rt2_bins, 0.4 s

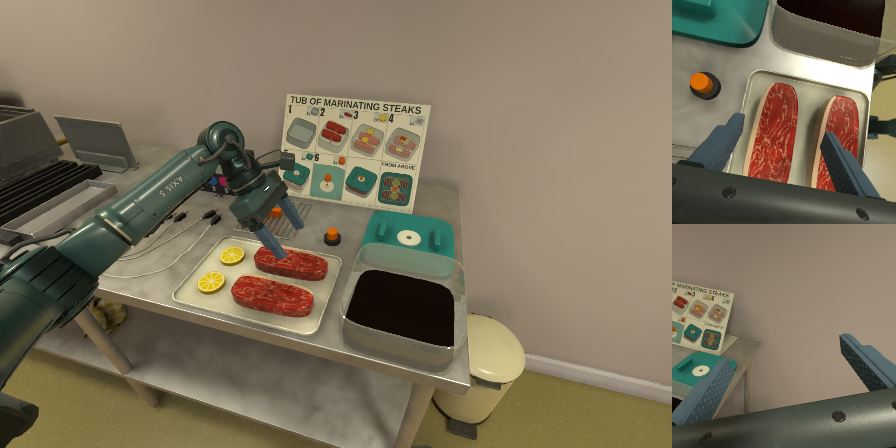R 436 -320 1188, 98 17 -13, 20 -91 36, 110. L 536 223 938, -1 -49 -87, -100 4 -2, 79. Base. Head 14 38. Camera 113 21 1328, 77 19 -61, 25 -97 0

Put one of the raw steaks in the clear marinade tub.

0 128 128 128 128 128 128 0 134 138 110 157 131 134 72 128 128 128 128 128
